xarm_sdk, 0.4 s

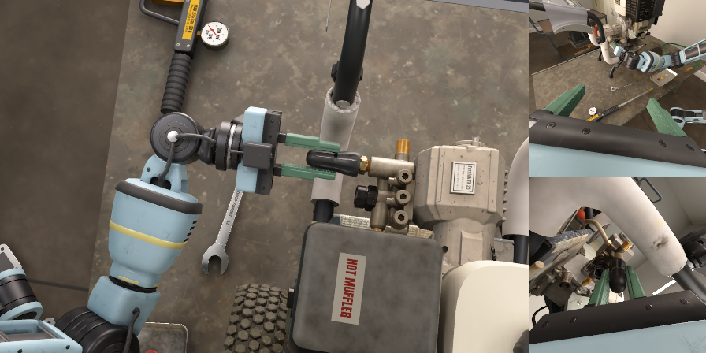R 675 -334 292, 71 -71 0, 60 61 52, 27. L 500 159 479, 27 -82 -50, -96 -17 -24, 110. Camera 438 -536 1134, 17 26 -95, 81 -59 -2
right.set_servo_cartesian([675.1, -333.9, 291.6, 89.9, 58.9, 45.1])
right.set_gripper_position(208)
left.set_servo_cartesian([499.5, 158.8, 479.4, -154.8, -56.3, -101.3])
left.set_gripper_position(850)

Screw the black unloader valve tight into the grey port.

right.set_servo_cartesian([675.1, -333.9, 291.6, 89.7, 8.2, 45.4])
right.set_gripper_position(3)
left.set_servo_cartesian([499.7, 158.8, 479.3, -154.8, -56.3, -101.3])
